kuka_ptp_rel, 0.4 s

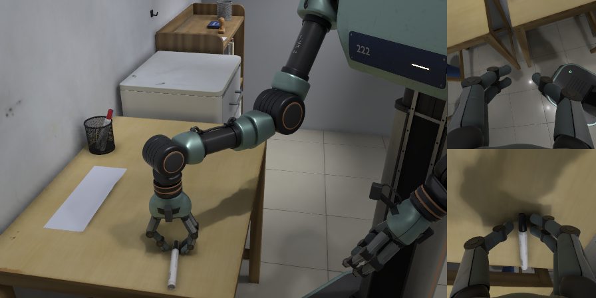R joints 27 -7 67 -5 -95 -144, 552 -180 17, -2 2 -100, -84 54 3, 27, tips 0 -22 145, 12 22 146, -12 22 147. L joints -28 8 139 28 -80 37, 359 160 134, 45 -40 -80, -83 -52 -21, 34, tips 0 26 145, 12 -25 147, -12 -25 146. Torso joints 703. Camera 894 516 690, -50 -72 -48, -82 57 0

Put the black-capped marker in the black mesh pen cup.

R: PTP_REL {A1 0.19, A2 0.05, A3 -0.51, A4 0.06, A5 0.29, A6 0.03}
R: GRIP(22.2)
R: SET_thumb({thumb_x 0.0, thumb_y 4.4, thumb_z 0.6})
R: SET_index({index_x 0.0, index_y -4.5, index_z 0.3})
R: SET_middle({middle_x 0.0, middle_y -5.3, middle_z -0.4})
L: PTP_REL {A1 0.11, A2 -0.04, A3 -0.07, A4 -0.01, A5 -0.08, A6 -0.01}
